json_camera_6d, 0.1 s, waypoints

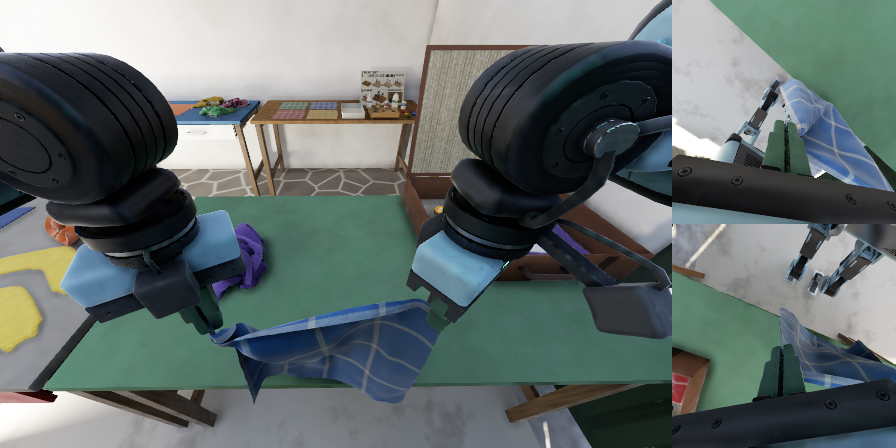R 120 104 256, 0 80 60, -80 36 -49, 2. L -146 108 257, 0 80 60, 88 -29 38, 2. Base. Head 0 41. Camera 1378, 0 -75 -66
{"right": {"position": [0.120, 0.104, 0.256], "rotation": [0.606, 0.478, -0.636, -0.795, 0.361, -0.487], "gripper": 0.002}, "left": {"position": [-0.146, 0.108, 0.257], "rotation": [-0.481, -0.530, 0.698, 0.877, -0.291, 0.383], "gripper": 0.002}, "base": [0.000, 0.000, 0.000], "head": [-0.001, 0.722]}

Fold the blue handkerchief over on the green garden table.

{"right": {"position": [0.122, 0.133, 0.250], "rotation": [0.624, 0.459, -0.633, -0.782, 0.366, -0.505], "gripper": 0.002}, "left": {"position": [-0.145, 0.136, 0.251], "rotation": [-0.358, -0.553, 0.752, 0.934, -0.214, 0.287], "gripper": 0.005}, "base": [0.000, 0.000, 0.000], "head": [-0.001, 0.739]}
